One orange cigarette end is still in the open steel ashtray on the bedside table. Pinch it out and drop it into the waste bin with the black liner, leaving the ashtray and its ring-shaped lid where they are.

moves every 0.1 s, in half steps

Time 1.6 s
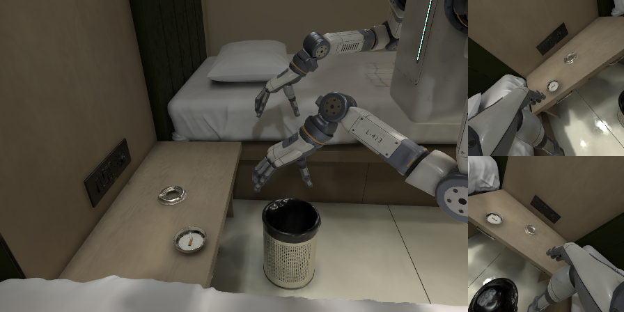C530 R527597483500600501401500514096t515488623i521606624m504606625r487607622l472604602e616546500 L522609408501600501599499486096t515512623i521394624m504394625r487393622l472396602e587578351

hold
Rm500498500
Ri498500500m500481499r500489501l500498501
Ri496500500m500456485r500458494l502476507
Ri495500500m502445462r502437467l506446496
Rm502460457r503450448l507440468
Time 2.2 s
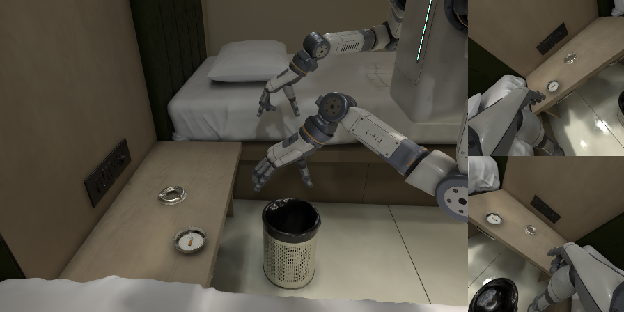C530 R527597483500600500401500514076t515488623i517605624m505552599r488549602l476561605e616546500 L522609408501600501599499486096t515512623i521394624m504394625r487393622l472396602e587578351

Ri498500500m502483470l505462455
Rl501489465
Rm500499494l500500486
Rm500500495r500501495l500501494
Le481500486
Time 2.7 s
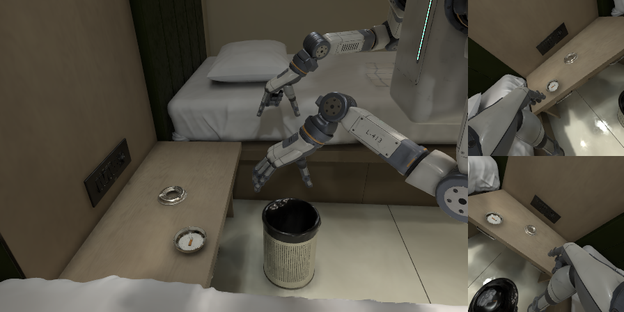C530 R527597483500600500401500514072t515488623i515605624m506543576r490539569l478538562e616546500 L522609408501600501599499486096t515512623i521394624m504394625r487393622l472396602e587578351

Le453498466
Le434494455
L499500498e428490457
Le427486463
Le427480467
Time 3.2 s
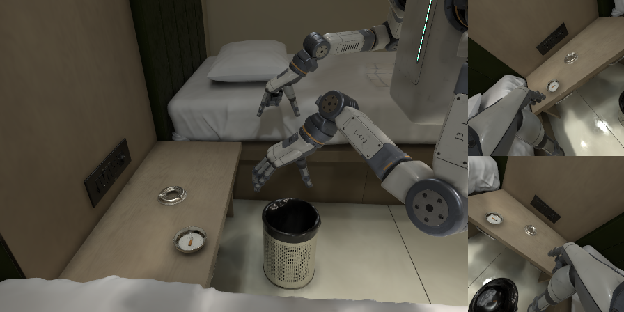C530 R527597483500600500401500514072t515488623i515606624m506544574r490540566l478539560e616546500 L522609408500600500599500486096t515512623i521394624m504394625r487393622l472396602e570576341

L498500501502500499500e429476473
Le429472478
Le433468483
Le434466489
L499500498e435464493
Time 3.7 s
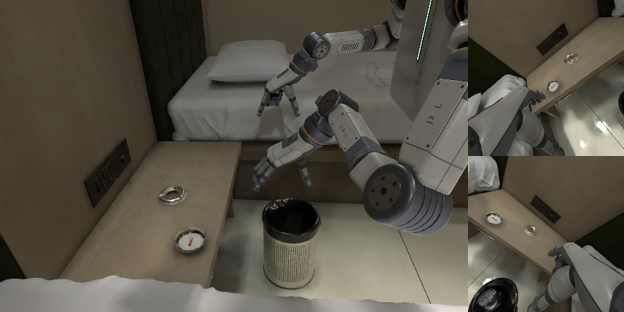C530 R527597483500600501401500514072t515488623i515606624m506544574r490540566l478539560e616546500 L522609408500600500599500486096t515512623i521394624m504394625r487393622l472396602e551568335

Le437460497
L500498500502498499500e441458501
Le442456508
Le445454511
L499500503e447450514
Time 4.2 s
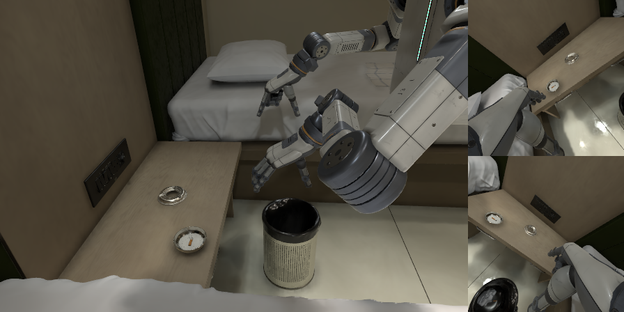C530 R527597483500600500401500514072t515488623i515606624m506544574r490540566l478539560e616547500 L522609408500600501599500486096t515512623i521394624m504394625r487393622l472396602e535557336

Le450448519
Le452446522
L501498502e455446526
Le458444531
L499498503501500497500e463442535
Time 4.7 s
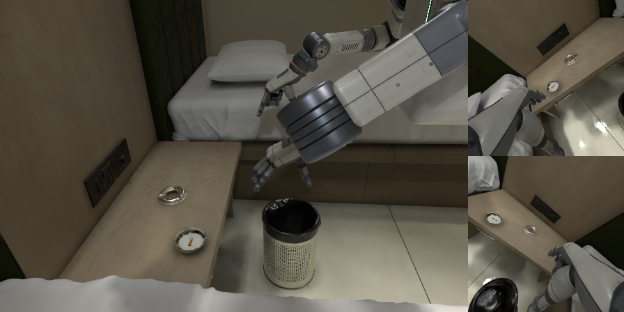C530 R527597483500600500401500514072t515488623i515606624m506544574r490540566l478539560e616546500 L522609408500600500599500486096t515512623i521394624m504394625r487393622l472396602e522542342

Le466438540
L501500502e471438546
R495500496t500509502i500492502 L500494500e479446541
R485500486t500512501i500489501 L499482498e488462518
R473500475t500513501i500487501 L501468497e493472497
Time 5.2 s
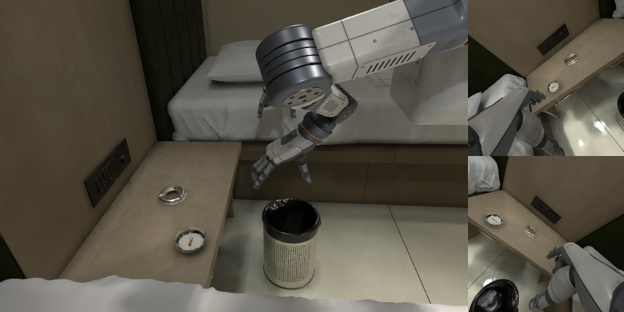C530 R524597480500600500401500514057t515498625i515595625m506544574r490540566l478539560e614548500 L522607408501600500599499486096t515512623i521394624m504394625r487393622l472396602e515527352

R459502465t500510497i500489494 L499454496e494470487
R444502453t500510492i500488487 L498438494e493460483
R431502441t500512484i500488483 L499422491e493446478
R421500430t501509485i501490488 L498412489e495438475
R419500427t501511490i501490495 L499410491502500499500e498440472
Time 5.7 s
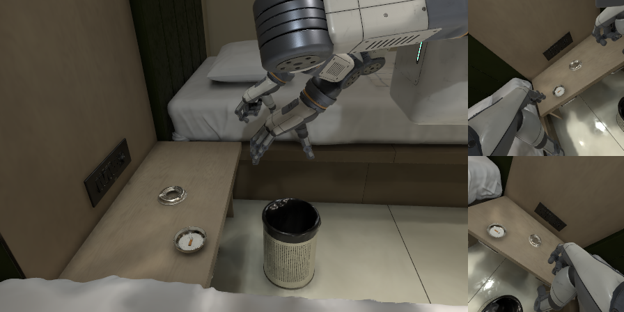C530 R509598467500600500401500514031t516514610i516577609m506544574r490540566l478539560e594561492 L521589405501600500599499486096t515512623i521394624m504394625r487393622l472396602e514515347

R419500427t501511496i501490499 L499410491e504442471
R419500427t501510499i502488500 L498408489500500500500e508438473
R420500428499498503500t501509499i502489500 L498410489e510438469
R419502430i501495500 L498408489e516438470
R419504430t500504500i500496500 L498408489e522430468
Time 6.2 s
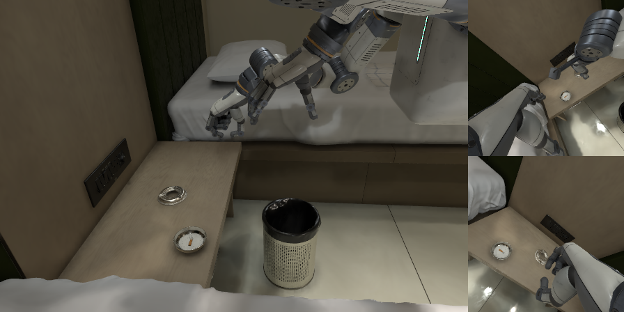C530 R485598445500600500401500513008t518529606i518562608m506543574r490540566l478539560e570568475 L521562402500600500599500486096t515512623i521394624m504394625r487393622l472396602e517498339

R419504430t500506500 L498410489e526432468
R420506428t500499499i501495498m500500499r500500499l500501499e425478439 L499410491502500499500e530446465
R420506428t500497500i500499500m501500500e424464448 L498408489e530454465
R424506433498500501500t500502500m500500501 L498414489e530460470
R434508446t500503501m500500501l501500501 L499428491500500500500
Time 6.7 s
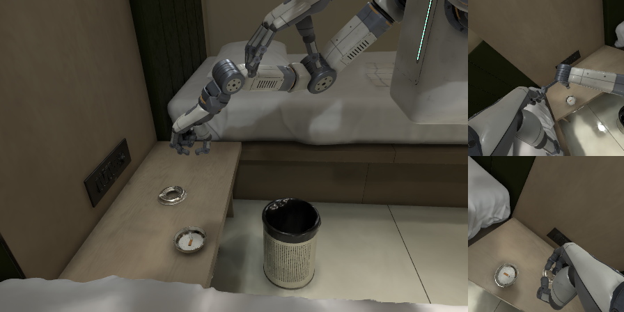C530 R464599425501600500401501513005t517532606i518559608m506543574r490540566l478540559e549560458 L521538399501600501599499486096t515512623i521394624m504394625r487393622l472396602e525483330

R448510455t500504500r500500501 L500442493
R462508468t501504498i501495498m500500499r500500499l501500500 L498456494
R474506479t500501500i500500499m500501500r500500501e479478480 L498472497
R489504491i500501500m500501500e489488495 L499488498
Rm500500501r500500501
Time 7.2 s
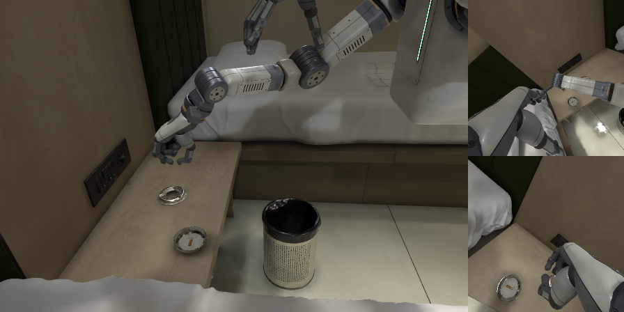C530 R457601418500600500401500513002t518535606i519559607m506544574r490540566l479539559e541554449 L520529398501600500599499486096t515512623i521394624m504394625r487393622l472396602e528480327

L500500500
hold
Rm500500499
hold
R500504500 L500504500
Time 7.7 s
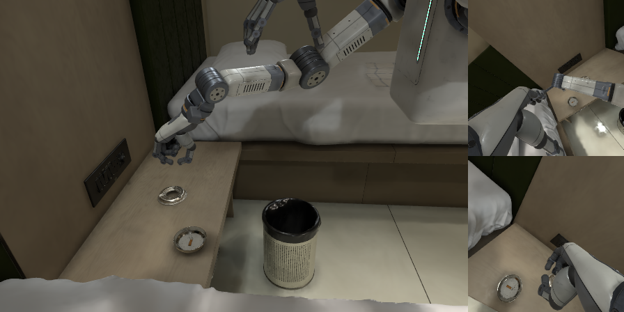C530 R457601419500600500401500513002t517534607i519559608m506544574r490540566l479539559e541554449 L520529398501600501599499486096t515512623i521394624m504394625r487393622l472396602e528480327

R500512500t500501500e500512500 L500512500e500512500
R500524500e500524500 L500524500e500524500
R500532500e498534501 L500532500e500532500
R500540500e500538500 L500538500e500538500
R500548500e502542499 L500548500e498544501
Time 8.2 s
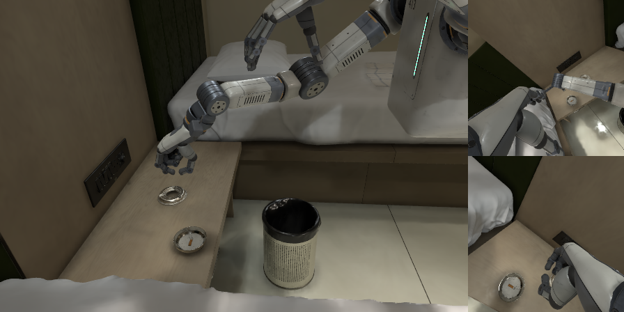C530 R457608419500600500401500513002t518535607i519559608m506544574r490540566l479539559e541561449 L520536398501600500599499486096t515512623i521394624m504394625r487393622l472396602e528486327

R500550500e501542497 L500550500e498546501
R500546500e502542499 L500546500e498542501
R500542500e500540500 L500542500e500542500
R500538500e500540500 L500538500e500540500
R500538500e500540500 L500538500e500538500
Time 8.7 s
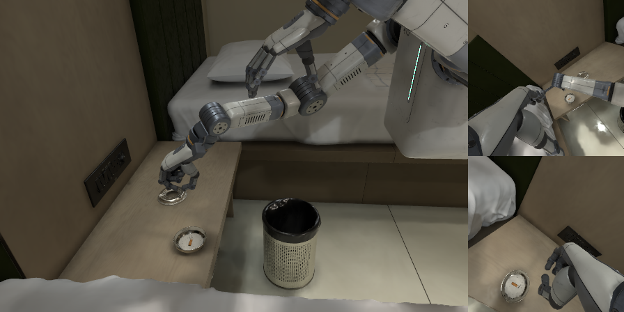C530 R457622419500600500401500513002t518535607i519559608m506544574r490540566l479539559e541572448 L520550398501600501599499486096t515512623i521394624m504394625r487393622l472396602e528498327

R500538500e500540500 L500538500e502538499
R500540500e500540500 L500540500e500540500
R500538500e500538500 L500538500e500540500
R500538500e500538500 L500538500e500538500
R500540500e500538500 L500540500e500538500
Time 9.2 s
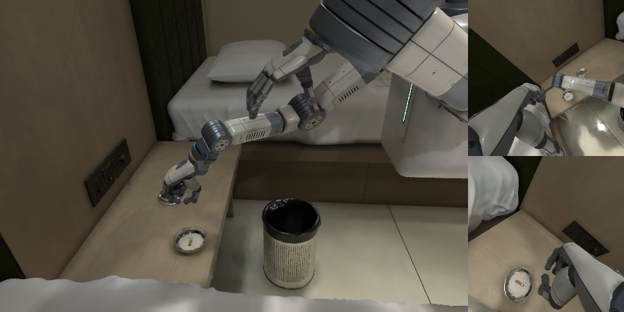C530 R457633419500600500401500513002t518535607i519559608m506544574r490540566l479539559e541583448 L520561398501600501599499486096t515512623i521394624m504394625r487393622l472396602e528509327

R500538500e500538500 L500538500e500538500
R500536500e500538500 L500536500e500538500
R500538500e500538500 L500538500e500538500
R500536500e498538501 L500536500e502538499
R500538500e500540500 L500538500e502540499
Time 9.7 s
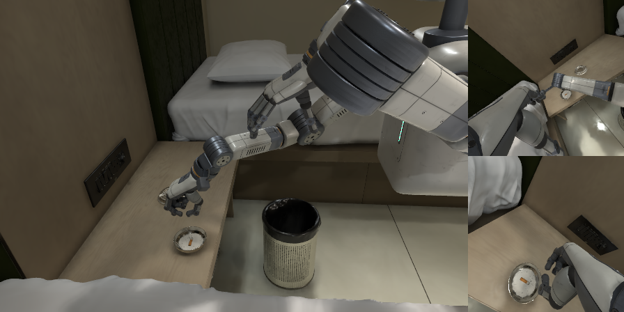C530 R457643419500600500401500513002t518535607i519559608m506544574r490540566l479539559e541593449 L520571398501600501599499486096t515512623i521394624m504394625r487393622l472396602e528519327

R500540500e500542500 L500540500e500542500
R500544500e500542500 L500542500e500542500
R500542500e500540500 L500540500e500540500
R500538500e500540500 L500540500e500538500
R500534500e498540501 L500536500e502538499
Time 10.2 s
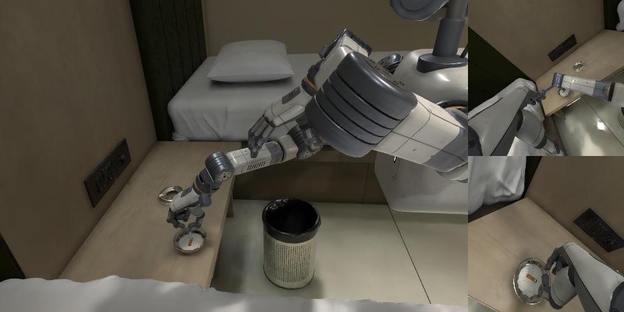C530 R457654419500600500401500513002t518535607i519559608m506544574r490540566l479539559e541605449 L520583398501600500599499486096t515512623i521394624m504394625r487393622l472396602e528531327

R500528500e498540504 L500528500e504536499
R500518500e499526503 L500518500e502524499
R500508500e500510500 L500508500e500510500
hold
hold
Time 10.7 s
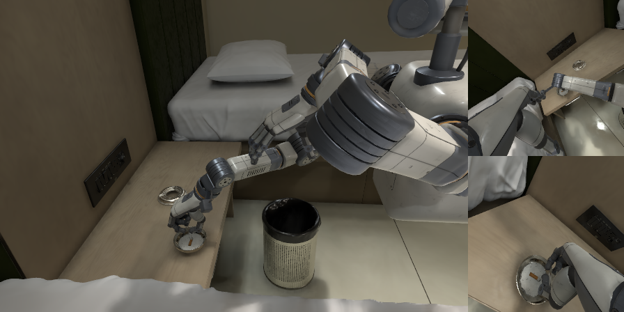C530 R457657419500600500401500513002t518535607i519559608m506544574r490540566l479539559e541611449 L520586398501600501599499486096t515512623i521394624m504394625r487393622l472396602e528536327

hold
R500504500
R501512497
R502520496
R504526495
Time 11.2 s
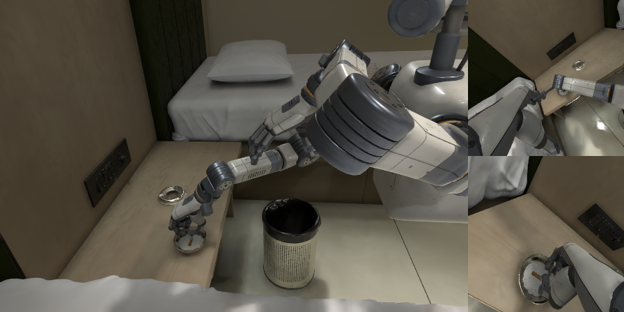C530 R457660418500600500401500513002t518535607i519559608m506544574r490540566l479539559e541611448 L520586398501600500599499486096t515512623i521394624m504394625r487393622l472396602e528536327

R504528495502500499500
R502526496
R501520497
R502516499
R502514499
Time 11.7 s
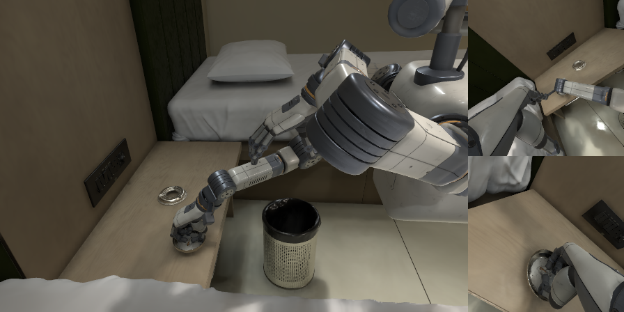C530 R457665417500600500401500513001t518535606i519559608m506544574r490540566l479539559e542611446 L520586398501600500599499486096t515512623i521394624m504394625r487393622l472396602e528536327

R501512502500500500500t500499500
R501510502
Ri499502501
Rt500497501
hold
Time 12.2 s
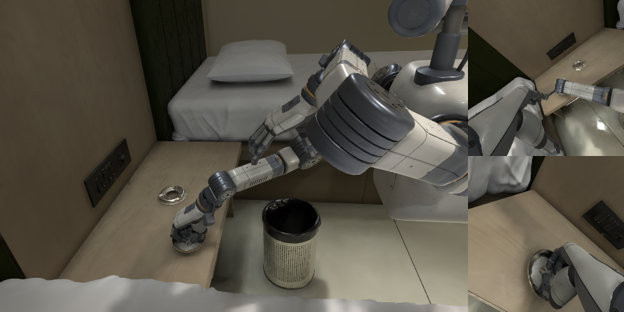C530 R457666417499600500401499512000t518537606i518558607m506544574r490540566l479539559e542612446 L521586398501600500599499486096t515512623i521394624m504394625r487393622l472396602e528536327

hold
Rt500496501i499503501
hold
Rt500498501i500500501
Rt500502501i500496501
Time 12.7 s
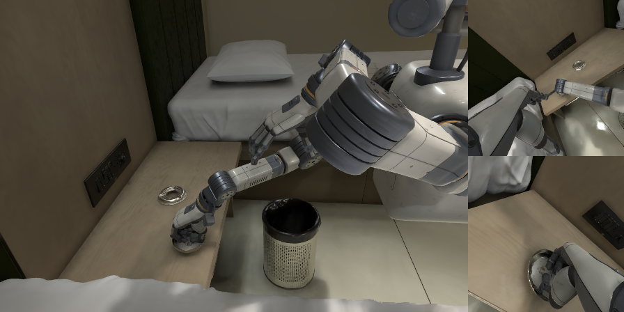C530 R457666417499600500401499512000t518536605i518558607m506544574r490540566l479539559e542612446 L521586398501600500599499486096t515512623i521394624m504394625r487393622l472396602e528536327

R504506502
Rt500500501i500501500
R504506502t500502499i500498499r500500499
Rt500504498i501495498m500500497r500500497l500500497
R501504502
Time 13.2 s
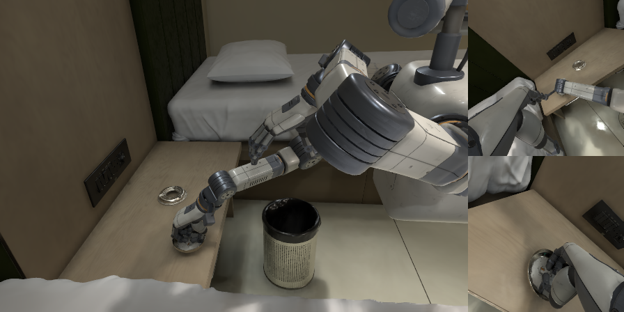C530 R457666417500600500401500513000t518537606i519556608m506544572r490540564l479540558e542612446 L520586398501600500599499486096t515512623i521394624m504394625r487393622l472396602e528536327

Rm500500497r500500497
Rm500500497r500500497l500500498
Rm500500497r500500497l500500498
Rm500500497r500500497l500500498
Rm500500497r500500497l500501498
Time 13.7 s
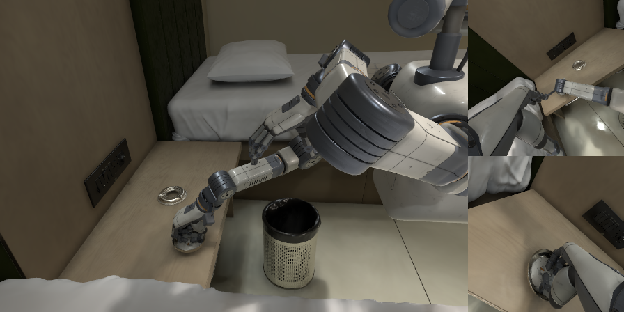C530 R457666417500600500401500513000t518537606i519556608m507544568r491540560l479540554e542612446 L520586398501600500599499486096t515512623i521394624m504394625r487393622l472396602e528536327

hold
Rm500501498r499501498l500501498
R500500500500500500500
R501496502
R503490501m500500499r500502499e497496509
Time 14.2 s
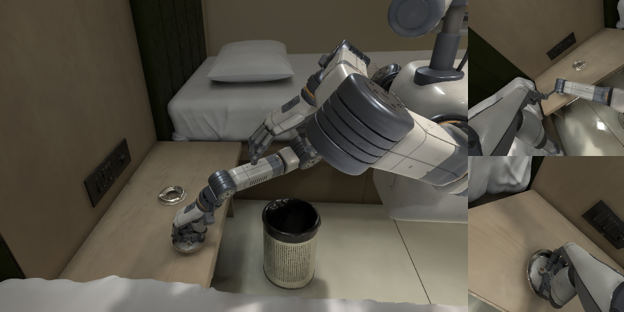C530 R457665417500600500401500513000t517537606i519555608m507545565r490541558l478541552e542612446 L520586398501600500599499486096t515512623i521394624m504394625r487393622l472396602e528536327

R503480501e492492517
R500470500
R501464502
R505462504
R510464508
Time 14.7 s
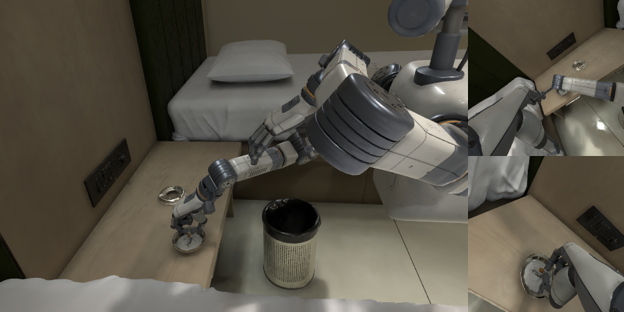C530 R458656418499600500401499513000t517537606i519555608m507545564r490542557l478541552e541610450 L520586398501600500599499486096t515512623i521394624m504394625r487393622l472396602e528536327

R515470512
R516480513
R514488510
R507494507
hold
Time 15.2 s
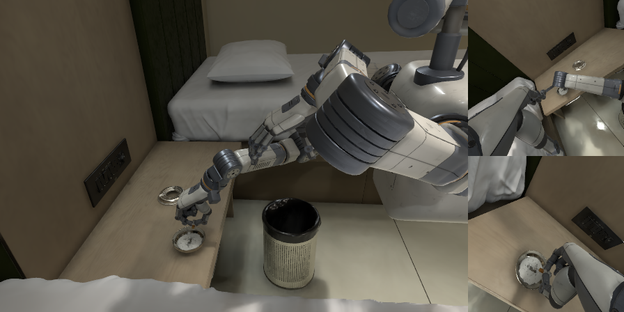C530 R461652420499600500401499513000t517537606i519555608m507545564r490542557l478541552e543612455 L520586398501600501599499486096t515512623i521394624m504394625r487393622l472396602e528536327

R500500500502500499500
hold
hold
hold
R500500500
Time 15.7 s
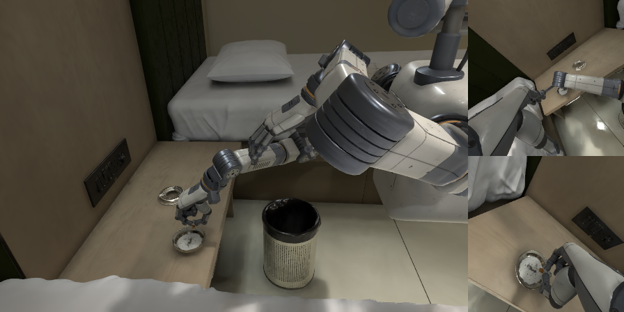C530 R461652420500600501401500513000t517537606i519555608m507545564r490542557l478541552e543612455 L520586398501600500599499486096t515512623i521394624m504394625r487393622l472396602e528536327

hold
hold
hold
hold
hold
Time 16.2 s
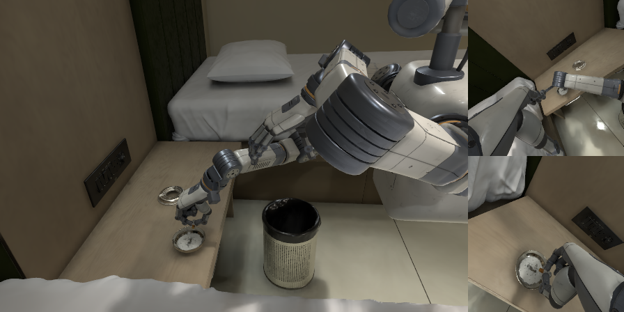C530 R461652420500600501401500513000t517537606i519555608m507545564r490542557l478541552e543612455 L520586398501600500599499486096t515512623i521394624m504394625r487393622l472396602e528536327

hold
hold
hold
hold
hold
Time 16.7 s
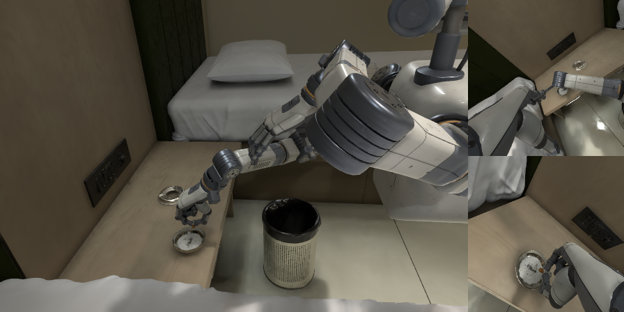C530 R461652420500600501401500513000t517537606i519555608m507545564r490542557l478541552e543612455 L520586398501600500599499486096t515512623i521394624m504394625r487393622l472396602e528536327

hold
hold
hold
hold
hold
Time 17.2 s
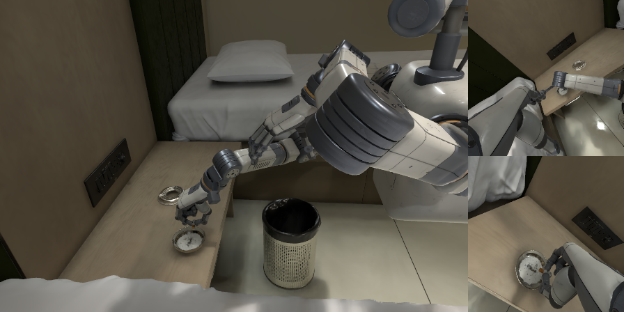C530 R461652420500600501401500513000t517537606i519555608m507545564r490542557l478541552e543612455 L520586398501600500599499486096t515512623i521394624m504394625r487393622l472396602e528536327

hold
hold
hold
hold
hold
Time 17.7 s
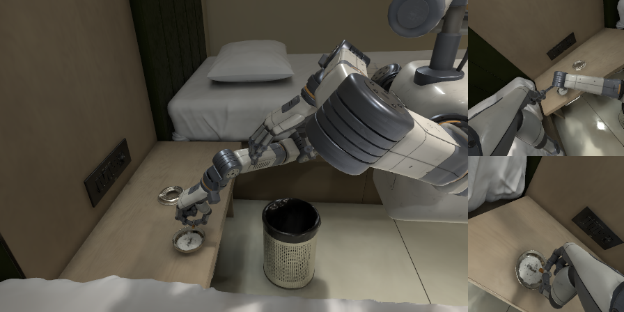C530 R461652420500600501401500513000t517537606i519555608m507545564r490542557l478541552e543612455 L520586398501600500599499486096t515512623i521394624m504394625r487393622l472396602e528536327

hold
hold
hold
hold
R511500509
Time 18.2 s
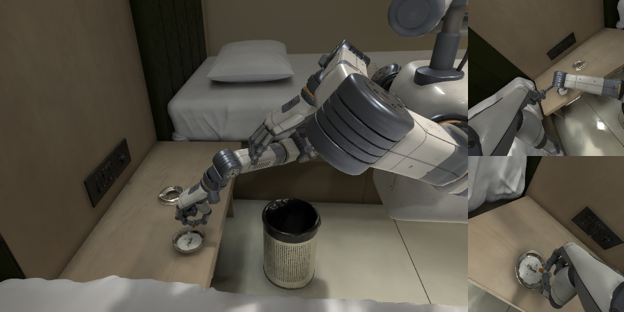C530 R462652420500600501401500513000t517537606i519555608m507545564r490542557l478541552e543612455 L520586398501600500599499486096t515512623i521394624m504394625r487393622l472396602e528536327

R526498521
R540498534
R552498542499500498500
R567498553
R577498561
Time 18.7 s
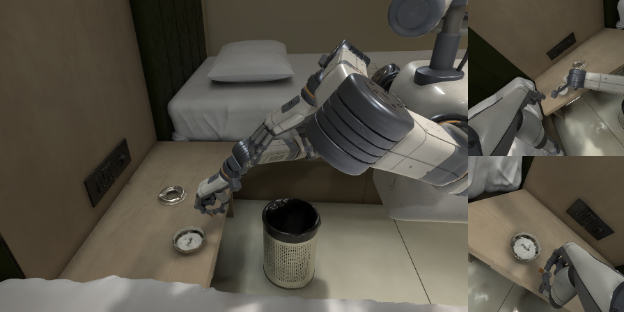C530 R476651432500600500401500513000t517537606i519555608m507545564r490542557l478541552e552617467 L520586398501600501599499486096t515512623i521394624m504394625r487393622l472396602e528536327

R583500565e570512578
R585500568
R585504568
R585506568
R582508568499498498500
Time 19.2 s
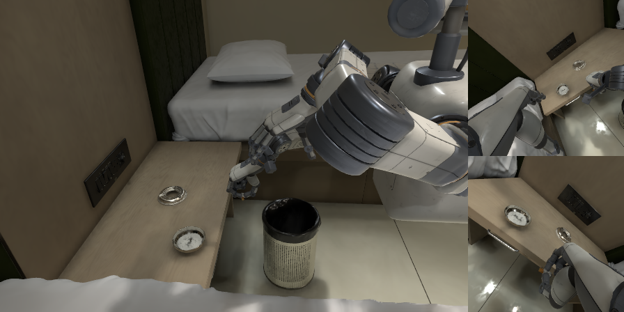C530 R498652451499600500401499513000t517537606i519555608m507545564r490542557l478541552e574618487 L520586398501600501599499486096t515512623i521394624m504394625r487393622l472396602e528536327

R583512569
R582516568499500498500
R581520566
R580526564
R579532563
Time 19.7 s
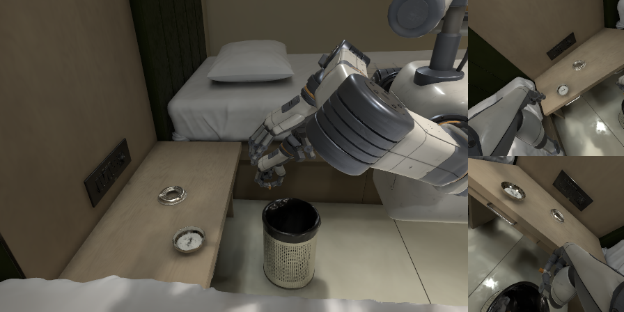C530 R520657470500600500401500512000t517537606i519555608m507545564r490542557l478541552e599602504 L520586398501600501599499486096t515512623i521394624m504394625r487393622l472396602e528536327

R576544559
R569556555
R559572547499502498500e526466506
R550584539
R534586525
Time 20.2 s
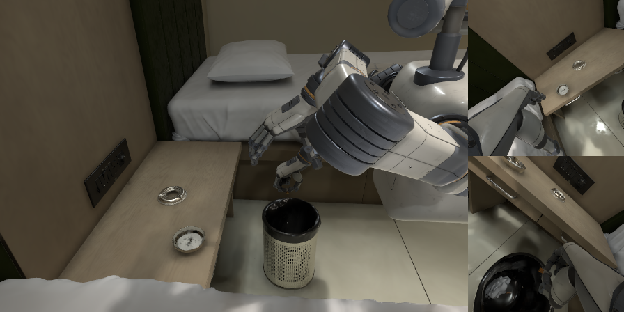C530 R536676483500600499401500513000t517537606i519555608m507545564r490542557l478541552e610589509 L520586398501600501599499486096t515512623i521394624m504394625r487393622l472396602e528536327

R521580513
R509568506
R504556502
R500542500
R500530500
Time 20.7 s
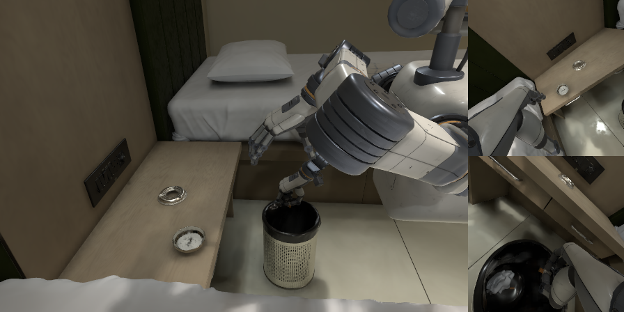C530 R538691484500600500401500513000t517537606i519555608m507545564r490542557l478541552e613602502 L520586398501600500599499486096t515512623i521394624m504394625r487393622l472396602e528536327

R500516500
hold
hold
hold
hold
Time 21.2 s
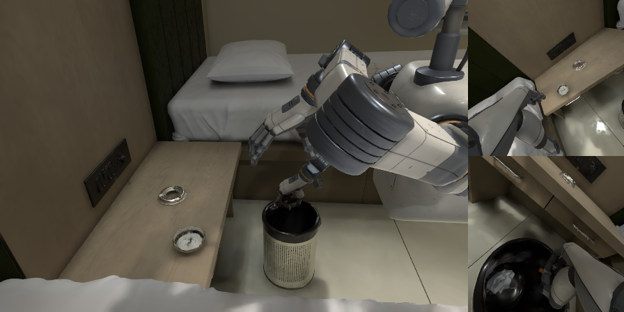C530 R538693484500600500401500513000t517537606i519555608m507545564r490542557l478541552e613603501 L520586398501600500599499486096t515512623i521394624m504394625r487393622l472396602e528536327

hold
hold
hold
hold
hold
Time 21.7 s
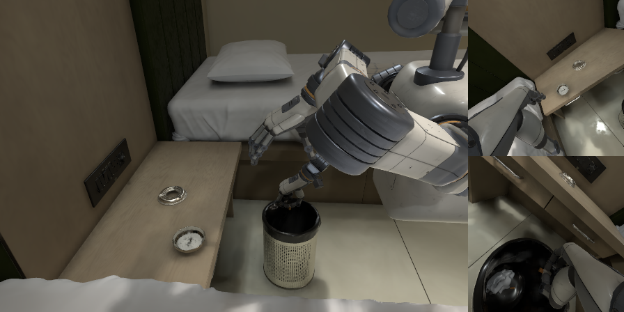C530 R538693484500600500401500513000t517537606i519555608m507545564r490542557l478541552e613603501 L520586398501600500599499486096t515512623i521394624m504394625r487393622l472396602e528536327

hold
hold
hold
hold
hold
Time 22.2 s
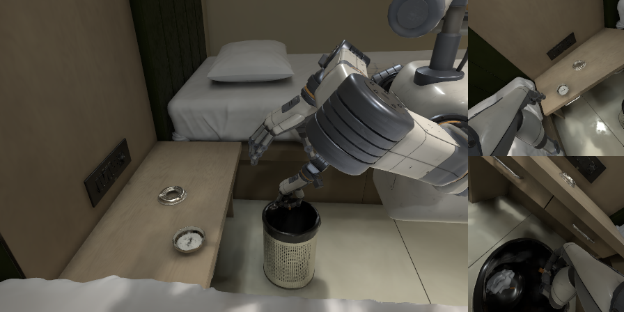C530 R538693484500600500401500513000t517537606i519555608m507545564r490542557l478541552e613603501 L520586398501600500599499486096t515512623i521394624m504394625r487393622l472396602e528536327

hold
hold
hold
hold
hold
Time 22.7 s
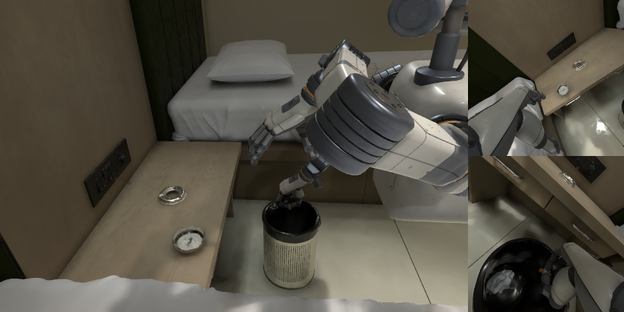C530 R538693484500600500401500513000t517537606i519555608m507545564r490542557l478541552e613603501 L520586398501600500599499486096t515512623i521394624m504394625r487393622l472396602e528536327

hold
hold
hold
hold
hold
